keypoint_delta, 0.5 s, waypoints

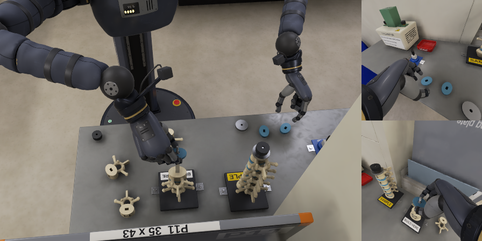R -6 699 387, 44 89 11, 26 -1 -96, 16, tips 15 25 125, 15 67 126, 7 44 68, -10 42 60, -21 41 55. L 351 867 624, -29 89 -35, -77 0 63, 28, tips 15 -17 124, 15 -76 125, 6 -44 74, -10 -40 66, -21 -39 59. Base. Camera 926, 1 82 57, 100 -1 0

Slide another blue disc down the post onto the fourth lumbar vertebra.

R500537500505500485497500515t501507499i500493499m500500500r500500500l500500500 L500500500497500503504500497t500500500i500500500m500500500r500500500l500500500 B500500500
